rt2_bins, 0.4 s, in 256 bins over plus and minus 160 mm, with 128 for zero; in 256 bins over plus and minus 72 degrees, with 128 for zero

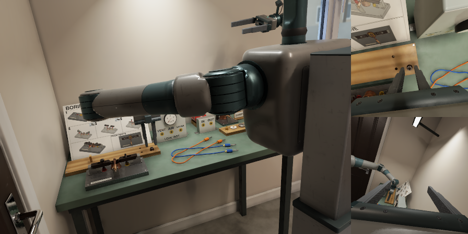R 550 -246 562, 34 94 -7, 91 -30 28, 128. L 628 272 56, 0 0 -100, -21 -98 0, 34. Base. Camera -408 618 546, 85 -41 -32, -46 -88 -10

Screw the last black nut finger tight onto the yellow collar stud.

0 128 128 128 128 128 128 0 128 128 116 128 128 126 188 128 128 128
